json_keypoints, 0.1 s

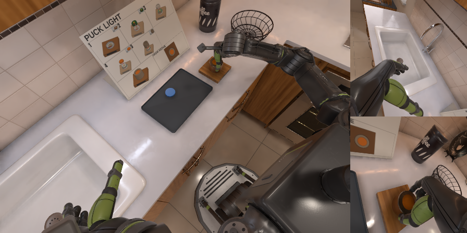R 542 -212 52, 0 1 -100, 79 -62 0, 37, tips 15 11 124, 14 80 125, 7 45 62, -10 42 56, -22 42 51. L 303 376 350, 80 -19 -56, 0 -95 32, 96, tips 15 12 123, 21 -106 124, 4 -106 125, -13 -107 122, -28 -104 102. Base. Camera 183 267 684, 38 -24 -90, -62 -78 -5
{"right": {"points": [541.8, -212.8, 171.6, 519.4, -194.6, 51.7, 563.9, -229.5, 51.5], "thumb": [15.5, 10.9, 124.3], "index": [14.5, 79.8, 125.1], "middle": [6.7, 45.0, 62.4], "ring": [-9.8, 42.3, 55.9], "little": [-22.0, 42.1, 50.9]}, "left": {"points": [206.9, 399.4, 418.0, 303.1, 321.3, 368.7, 303.6, 431.3, 331.9], "thumb": [15.0, 12.0, 123.1], "index": [21.1, -105.6, 124.2], "middle": [4.0, -106.2, 125.3], "ring": [-12.6, -106.9, 121.5], "little": [-28.1, -104.4, 102.2]}, "base": [0.0, 0.0, 0.000]}

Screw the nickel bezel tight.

{"right": {"points": [542.7, -212.5, 168.1, 526.8, -198.2, 48.0, 557.9, -228.4, 48.2], "thumb": [16.5, 9.9, 124.3], "index": [15.5, 80.8, 125.1], "middle": [6.7, 45.0, 62.3], "ring": [-9.8, 41.3, 56.9], "little": [-21.7, 42.1, 50.8]}, "left": {"points": [208.2, 398.9, 417.9, 304.2, 320.8, 368.5, 304.8, 430.9, 331.9]}}
